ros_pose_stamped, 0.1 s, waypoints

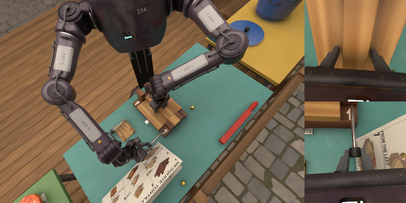R 563 -85 76, -15 61 -78, 85 48 21, 25. L 361 35 84, 0 0 -100, -49 87 0, 72. Base. Camera 663 -23 880, -40 2 -91, 23 97 -8
right_pose: {position: {x: 0.5625, y: -0.0846, z: 0.0762}, orientation: {x: -0.448, y: -0.831, z: -0.246, w: 0.221}}
right_gripper: {position: 0.0247}
left_pose: {position: {x: 0.3611, y: 0.0353, z: 0.0844}, orientation: {x: -0.252, y: 0.968, z: 0.000, w: 0.002}}
left_gripper: {position: 0.0719}
base: {forward: 0.0000, left: 0.0000, turn_left: 0.000}

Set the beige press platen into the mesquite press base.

right_pose: {position: {x: 0.5540, y: -0.0715, z: 0.0769}, orientation: {x: -0.451, y: -0.830, z: -0.242, w: 0.222}}
right_gripper: {position: 0.0000}
left_pose: {position: {x: 0.3605, y: 0.0367, z: 0.1148}, orientation: {x: -0.251, y: 0.968, z: -0.004, w: -0.004}}
base: {forward: 0.0002, left: 0.0001, turn_left: 0.000}
